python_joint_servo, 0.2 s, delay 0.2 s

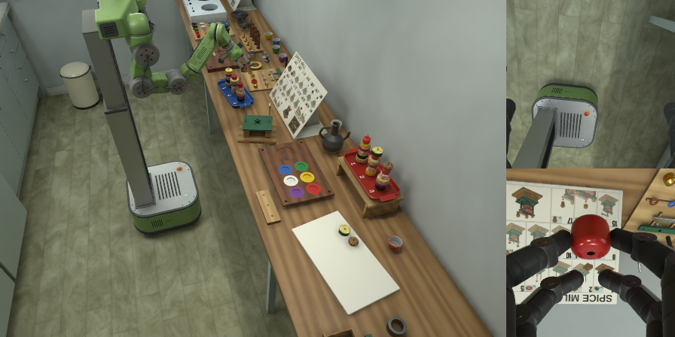R joints -7 -18 85 72 48 -131 -42, 565 -136 1135, 57 6 -82, -12 99 0, 26, tips 18 -21 146, 18 21 147, -18 14 145, -18 -14 144. L joints 89 30 69 1 137 124 -126, 96 751 1008, 0 0 -100, 100 10 0, 126, tips 18 74 147, 18 -74 147, -18 -74 147, -18 74 147. Torso joints 742. Base. Camera 76 -1811 2141, 21 67 -71, 95 -30 0
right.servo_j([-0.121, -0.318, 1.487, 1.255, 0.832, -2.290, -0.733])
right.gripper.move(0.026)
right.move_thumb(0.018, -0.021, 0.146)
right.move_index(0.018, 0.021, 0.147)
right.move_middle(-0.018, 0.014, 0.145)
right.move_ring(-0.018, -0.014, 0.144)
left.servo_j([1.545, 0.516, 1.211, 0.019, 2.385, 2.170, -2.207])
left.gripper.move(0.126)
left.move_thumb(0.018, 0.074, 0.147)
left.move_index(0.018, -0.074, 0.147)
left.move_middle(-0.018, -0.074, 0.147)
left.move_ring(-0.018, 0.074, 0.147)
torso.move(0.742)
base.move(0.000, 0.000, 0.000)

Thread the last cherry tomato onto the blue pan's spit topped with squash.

right.servo_j([-0.117, -0.318, 1.488, 1.255, 0.835, -2.289, -0.735])
right.gripper.move(0.011)
right.move_thumb(0.018, -0.015, 0.145)
right.move_index(0.018, 0.013, 0.144)
right.move_ring(-0.018, -0.014, 0.145)
left.servo_j([1.545, 0.510, 1.221, 0.019, 2.383, 2.172, -2.208])
base.move(0.000, 0.024, 0.001)
